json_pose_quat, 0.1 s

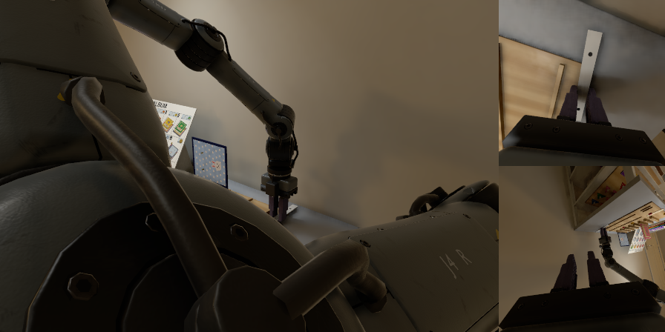R 446 -205 246, 37 79 -50, -91 42 0, 23. L 528 369 20, -1 2 -100, 55 -84 -2, 19. Base. Camera 92 -598 555, 32 88 -34, 94 -34 -1
{"right": {"position": [0.446, -0.205, 0.246], "rotation": [0.423, -0.464, 0.730, 0.270], "gripper": 0.023}, "left": {"position": [0.528, 0.369, 0.020], "rotation": [0.013, -0.958, -0.285, 0.000], "gripper": 0.019}, "base": [0.000, 0.000, 0.000]}

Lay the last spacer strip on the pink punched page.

{"left": {"position": [0.528, 0.368, 0.022], "gripper": 0.015}}
